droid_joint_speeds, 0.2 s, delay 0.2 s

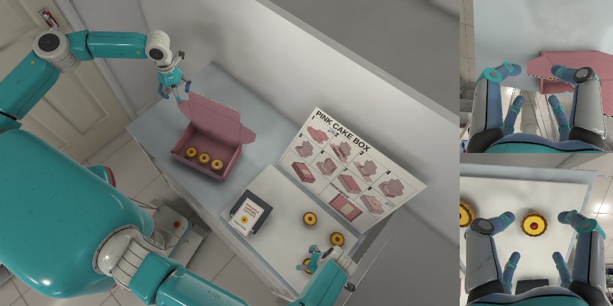R joints 5 102 -40 81 109 -59 -143, 280 -697 932, -1 -1 -100, -58 82 0, 83, tips 0 -49 123, 48 0 123, 0 48 123, -48 0 123. L joints 97 25 -80 64 -76 83 18, 532 24 1090, 0 -11 -99, 77 -63 7, 61, tips 0 37 123, 37 0 123, 0 -37 123, -37 0 123. Torso joints 521. Base. Camera 115 -464 1886, 36 22 -91, 53 -85 0

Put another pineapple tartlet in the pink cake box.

[0.07, -0.25, -0.04, -0.13, -0.21, 0.01, 0.04, 0.42, 0.000, 0.046, 0.000, -0.038, 0.000, 0.000, 0.000, -0.042, 0.000, 0.039, 0.000, 0.001, 0.00, 0.00, 0.00, 0.00, 0.00, 0.00, 0.00, 0.51, 0.000, 0.000, 0.000, 0.000, 0.000, 0.000, 0.000, 0.000, 0.000, 0.000, 0.000, 0.000, 0.000, 0.000, 0.000, 0.00]
